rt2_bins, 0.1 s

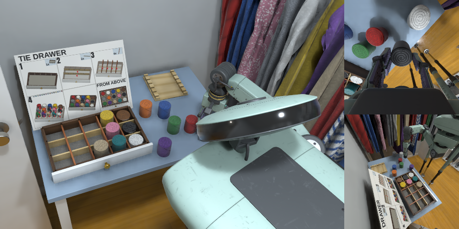R 456 -272 125, 0 0 -100, -91 -41 0, 52. Base. Camera -74 469 1056, 49 -50 -72, -61 -78 12

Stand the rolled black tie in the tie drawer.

0 135 140 136 128 128 128 161 128 128 128
